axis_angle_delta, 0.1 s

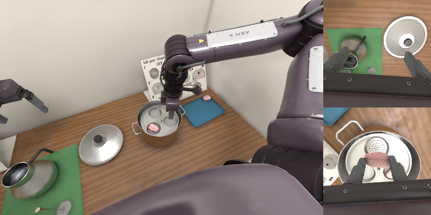R 418 -184 175, 0 0 -100, -91 40 0, 46. L 516 323 282, 0 0 -100, 0 -100 0, 110. Base. Camera 127 -27 623, 58 -22 -79, -36 -93 0

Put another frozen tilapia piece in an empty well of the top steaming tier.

right position: 0.0 0.0 -0.6; rotation: -0.01 0.02 1.00 3.9; gripper: 3.8
left position: 0.0 0.0 0.0; rotation: -0.04 -0.99 -0.14 0.1
base: 0.0 0.0 0.0
